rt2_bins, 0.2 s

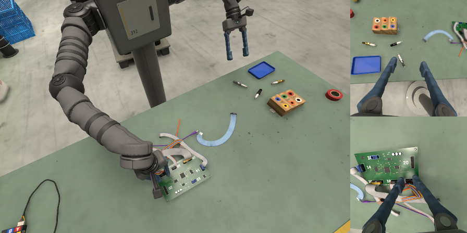R 697 -257 36, 3 12 -99, 1 -99 -12, 24. L 435 328 169, 60 -17 -78, -22 -97 4, 70. Camera 898 -252 692, -51 22 -83, 51 85 -9

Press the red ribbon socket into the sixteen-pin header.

0 128 128 128 128 128 128 218 128 128 128 128 128 128 111
